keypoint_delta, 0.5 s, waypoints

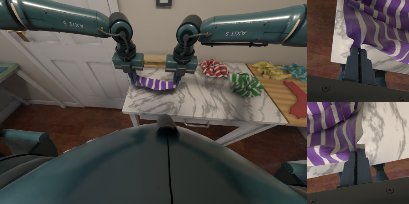R 104 327 349, 1 100 8, 99 0 -10, 2. L -91 325 365, 2 100 9, 99 -1 -10, 2. Base. Head 6 54. Camera 1300, 0 81 58, 100 0 0

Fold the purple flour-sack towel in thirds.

R502423514497498520506498519 L500423515508498517499499518 B500500500 E500500
